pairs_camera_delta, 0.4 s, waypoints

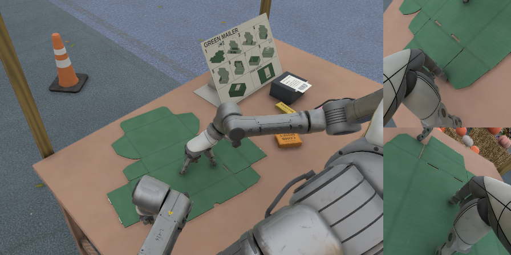R 21 143 1217, -1 74 67, -96 18 -21, 72, tips 9 -10 133, 16 108 135, 6 47 80, -11 44 72. L -102 300 1021, 11 89 43, 36 37 -85, 50, tips 11 -6 134, 16 -97 136, 7 -47 81, -11 -43 71. Base. Camera 938, 0 -74 -67

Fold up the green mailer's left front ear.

R: position x=+3 y=+9 z=+9 rotation rx=+0.1 ry=+1.1 rz=-1.0 grip=-3 thumb thumb_x=+1 thumb_y=+5 thumb_z=+2 index index_x=+1 index_y=+3 index_z=-1 middle middle_x=+0 middle_y=+0 middle_z=+0 ring ring_x=+0 ring_y=+0 ring_z=+0 | L: position x=+2 y=+2 z=+3 rotation rx=+4.4 ry=+6.2 rz=-6.2 grip=+1 thumb thumb_x=+0 thumb_y=+0 thumb_z=+0 index index_x=+3 index_y=-3 index_z=-1 middle middle_x=+0 middle_y=+0 middle_z=+0 ring ring_x=+0 ring_y=+0 ring_z=+0 | base forward=+0 left=+0 turn_left=+0.0
